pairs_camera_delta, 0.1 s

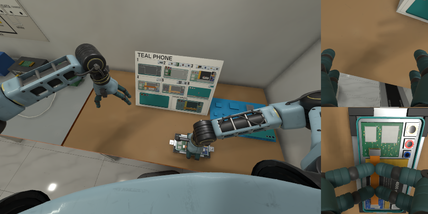R 150 202 634, 0 52 85, 15 -84 51, 0, tips 19 -7 110, 19 8 110, -19 8 109, -19 -8 109. L -206 -28 573, 0 51 86, 99 -10 6, 112, tips 19 66 131, 19 -66 131, -19 -66 131, -19 66 131. Base. Camera 665, 0 -51 -86

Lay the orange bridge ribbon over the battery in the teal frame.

R: position x=+0 y=+1 z=+2 rotation rx=+0.0 ry=-0.1 rz=+0.0 grip=+1 thumb thumb_x=+0 thumb_y=+2 thumb_z=-2 index index_x=+0 index_y=-4 index_z=-3 middle middle_x=+0 middle_y=-3 middle_z=-2 ring ring_x=+0 ring_y=+3 ring_z=-2 | L: position x=+0 y=+0 z=+0 | base forward=+0 left=+0 turn_left=+0.0
